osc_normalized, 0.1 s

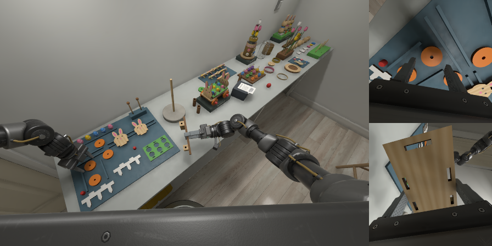R 493 -27 125, -10 99 -11, -38 6 92, 99. L 387 492 61, 0 0 -100, 97 -26 0, 65. Base. Camera 124 -2 749, 59 -2 -81, -3 -100 0

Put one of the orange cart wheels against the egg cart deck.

[-0.006, 0.015, -0.010, 0.015, 0.133, -0.006, -0.63, 0.000, 0.000, 0.000, 0.000, 0.000, 0.000, -0.18, 0.000, 0.000, 0.000]
